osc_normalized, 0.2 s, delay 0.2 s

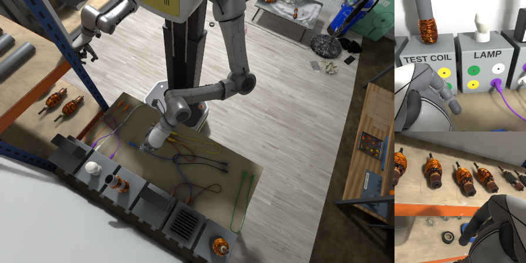R 327 -329 847, 12 17 -98, 82 -57 0, 13, tips 16 30 122, 18 72 124, 7 47 80, -11 44 71. L 555 193 893, 11 -52 -85, -98 -20 0, 13, tips 16 -30 122, 18 -72 124, 7 -47 80, -11 -43 71. Base. Camera 739 484 1720, -38 -13 -92, -49 87 8

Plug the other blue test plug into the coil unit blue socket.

[0.000, 0.000, 0.000, 0.000, 0.000, 0.000, 0.74, 0.000, 0.000, 0.000, 0.000, 0.000, 0.000, 0.000, 0.000, 0.000, 0.000, 0.000, 0.000, 0.041, -0.107, -0.066, -0.001, 0.008, -0.069, 1.00, 0.000, -0.065, -0.019, 0.007, 0.060, -0.031, 0.000, 0.000, -0.013, 0.000, -0.003, -0.008, 0.000, 0.000, 0.000]
